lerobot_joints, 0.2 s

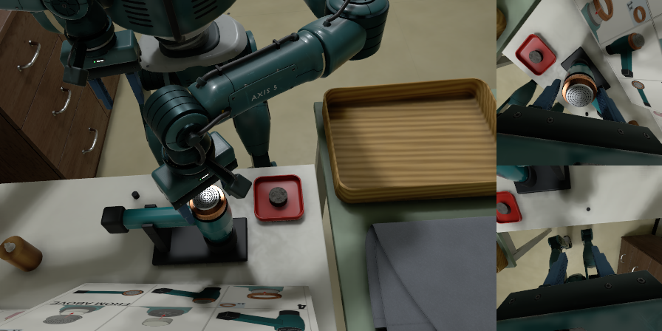R joints 130 37 -105 129 -59 80 -95, 296 -106 228, 0 -1 -100, 0 -100 1, 46. L joints 95 12 -87 77 94 -95 -86, 499 14 166, -1 0 -100, 49 -87 -1, 68. Torso joints 344. Base. Camera 812 80 710, -56 1 -83, 16 98 -9
{"right_j1.pos": 129.6, "right_j2.pos": 36.6, "right_j3.pos": -104.7, "right_j4.pos": 128.8, "right_j5.pos": -58.8, "right_j6.pos": 79.9, "right_j7.pos": -94.9, "right_grip.pos": 42, "left_j1.pos": 94.9, "left_j2.pos": 12.3, "left_j3.pos": -87.2, "left_j4.pos": 76.9, "left_j5.pos": 94.3, "left_j6.pos": -95.2, "left_j7.pos": -85.9, "left_grip.pos": 62, "t1.pos": 344.4, "forward.pos": 0.0, "left.pos": 0.0, "turn_left.pos": 0.0}

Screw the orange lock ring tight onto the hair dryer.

{"right_j1.pos": 129.6, "right_j2.pos": 36.6, "right_j3.pos": -104.7, "right_j4.pos": 128.8, "right_j5.pos": -58.8, "right_j6.pos": 79.9, "right_j7.pos": -94.9, "right_grip.pos": 42, "left_j1.pos": 94.7, "left_j2.pos": 12.5, "left_j3.pos": -86.8, "left_j4.pos": 77.5, "left_j5.pos": 93.7, "left_j6.pos": -95.2, "left_j7.pos": -58.5, "left_grip.pos": 62, "t1.pos": 344.3, "forward.pos": 0.0, "left.pos": -0.1, "turn_left.pos": 0.0}
